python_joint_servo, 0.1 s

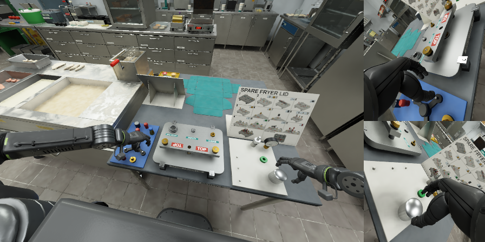R joints 95 99 -125 116 87 -27 -18, 378 -396 901, 0 0 -100, 87 49 0, 61, tips 12 3 104, 20 76 105, 5 76 105, -8 34 55, -18 33 50. L joints 93 84 -126 133 48 -32 30, 377 249 916, 0 0 -100, -80 60 0, 38, tips 13 -14 104, 20 -64 105, 5 -65 105, -8 -35 55, -18 -33 48. Torso joints 772. Base. Camera 128 14 1439, 64 12 -76, 18 -98 0
right.servo_j([1.658, 1.729, -2.178, 2.017, 1.527, -0.478, -0.321])
right.gripper.move(0.061)
right.move_thumb(0.012, 0.003, 0.104)
right.move_index(0.020, 0.076, 0.105)
right.move_middle(0.005, 0.076, 0.105)
right.move_ring(-0.008, 0.034, 0.055)
right.move_little(-0.018, 0.033, 0.050)
left.servo_j([1.630, 1.464, -2.192, 2.315, 0.835, -0.561, 0.526])
left.gripper.move(0.038)
left.move_thumb(0.013, -0.014, 0.104)
left.move_index(0.020, -0.064, 0.105)
left.move_middle(0.005, -0.065, 0.105)
left.move_ring(-0.008, -0.035, 0.055)
left.move_little(-0.018, -0.033, 0.048)
torso.move(0.772)
base.move(0.000, 0.000, 0.000)

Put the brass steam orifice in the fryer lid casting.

right.servo_j([1.657, 1.728, -2.180, 2.016, 1.525, -0.476, -0.320])
right.gripper.move(0.060)
right.move_little(-0.017, 0.032, 0.050)
left.servo_j([1.591, 1.566, -2.172, 2.225, 1.294, -0.473, -0.160])
left.gripper.move(0.039)
left.move_index(0.020, -0.065, 0.105)
left.move_middle(0.004, -0.065, 0.105)
left.move_ring(-0.008, -0.034, 0.055)
left.move_little(-0.018, -0.033, 0.049)
